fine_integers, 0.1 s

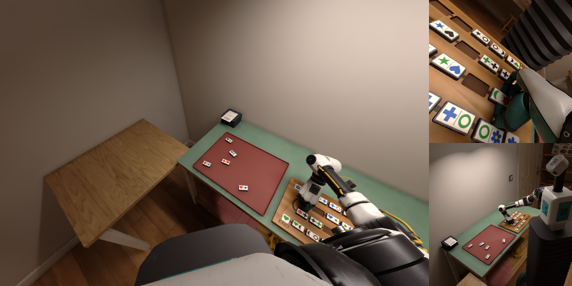R 208 -503 19, -2 -1 -100, -65 76 0, 15, tips 17 26 106, 17 67 108, 7 46 63, -10 43 56, -22 42 50. Base. Camera 67 -23 744, 65 -14 -75, -21 -98 0
20772,-50309,1934,10916,-29279,16,1516,1713,2635,10602,1728,6749,10791,653,4554,6251,-1028,4284,5565,-2190,4169,5045,0,0,0

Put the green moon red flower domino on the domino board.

20858,-50353,2824,10857,-29309,15,1812,1662,2470,10628,1695,6864,10779,656,4516,6289,-1050,4312,5555,-2133,4120,5081,3,-2,-1
